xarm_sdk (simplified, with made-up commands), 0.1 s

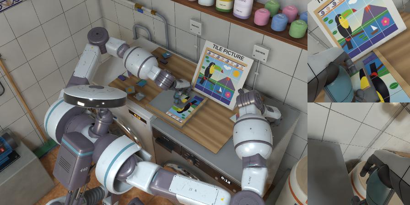R 703 -502 150, 1 -1 -100, 76 -65 1, 37, tips 23 18 142, 23 97 143, 9 54 93. L 674 -24 54, 1 0 -100, -100 -3 -1, 30, tips 25 -25 133, 24 -94 136, 9 -56 79. Base. Camera -248 -791 1314, 46 51 -73, 68 -73 -8
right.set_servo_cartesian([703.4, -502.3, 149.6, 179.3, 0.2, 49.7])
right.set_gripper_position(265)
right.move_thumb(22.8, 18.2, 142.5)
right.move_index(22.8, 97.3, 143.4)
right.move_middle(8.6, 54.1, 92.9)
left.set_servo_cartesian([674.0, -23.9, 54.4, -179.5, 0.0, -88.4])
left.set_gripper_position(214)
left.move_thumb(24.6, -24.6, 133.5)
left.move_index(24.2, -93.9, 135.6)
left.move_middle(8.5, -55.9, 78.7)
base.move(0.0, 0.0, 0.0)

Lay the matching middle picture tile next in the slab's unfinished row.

right.set_servo_cartesian([703.7, -502.3, 149.2, 179.3, 0.2, 49.7])
right.set_gripper_position(266)
right.move_thumb(23.1, 17.9, 142.5)
right.move_index(22.8, 97.2, 143.5)
right.move_middle(8.7, 54.2, 92.1)
left.set_servo_cartesian([672.9, -22.3, 41.4, -179.5, 0.0, -89.9])
left.set_gripper_position(107)
left.move_thumb(23.6, -31.6, 131.5)
left.move_index(25.4, -85.0, 133.4)
left.move_middle(8.5, -55.9, 78.6)
base.move(0.0, -0.1, 0.0)
